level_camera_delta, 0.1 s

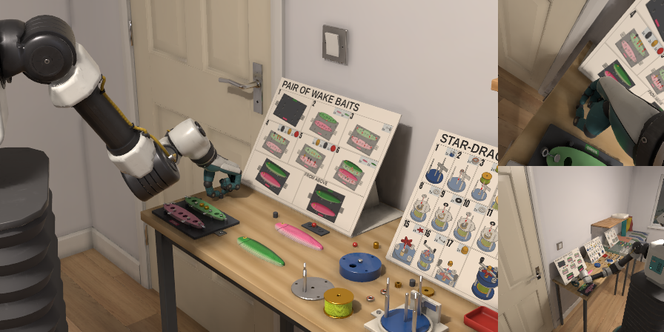R -85 833 1841, 0 100 0, 76 0 65, 1, tips 18 34 106, 19 57 107, 7 44 71, -10 40 63, -21 39 57. Base. Camera 837, -1 38 93, 100 2 0

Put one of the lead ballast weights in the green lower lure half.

R500500500500500500499t501504498i501496498m500500497r500500497l501500498 B500500500
